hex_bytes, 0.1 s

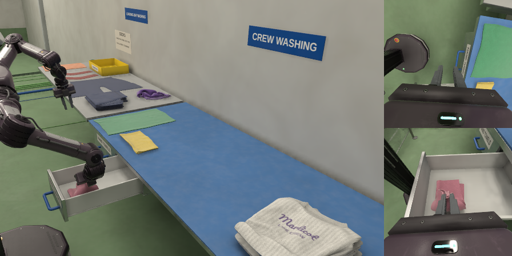R -468 811 1278, -43 64 63, 81 -3 59, 8. L -696 637 1781, 12 99 8, 83 -14 54, 25. Base. Camera 1629, 1 39 92, 100 -2 0

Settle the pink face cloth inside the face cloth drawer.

82C81F83F7EF7DC811F22800800800800800800C55800800800
